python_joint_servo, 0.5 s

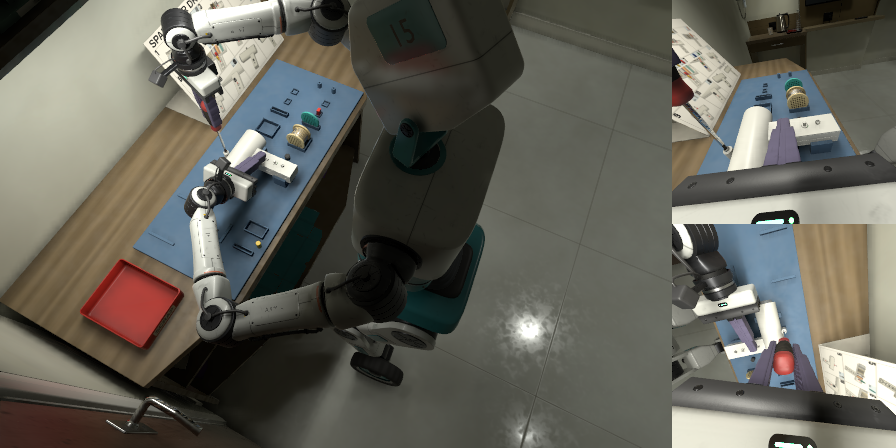R joints 110 2 -106 44 -66 94 -26, 587 -57 223, 1 0 -100, 91 -42 1, 29. L joints 64 30 -79 83 -54 45 -70, 484 -74 84, -6 -89 -44, -100 7 0, 0. Torso joints 328. Base. Camera 21 482 1091, 17 -40 -90, -92 -39 0
right.servo_j([1.912, 0.037, -1.849, 0.760, -1.152, 1.640, -0.449])
right.gripper.move(0.029)
left.servo_j([1.120, 0.526, -1.385, 1.449, -0.944, 0.790, -1.219])
left.gripper.move(0.000)
torso.move(0.328)
base.move(0.000, 0.000, 0.000)

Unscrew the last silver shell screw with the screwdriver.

right.servo_j([1.870, 0.058, -1.748, 0.775, -1.246, 1.670, -1.619])
right.gripper.move(0.000)
left.servo_j([1.122, 0.524, -1.390, 1.446, -0.948, 0.792, -1.216])
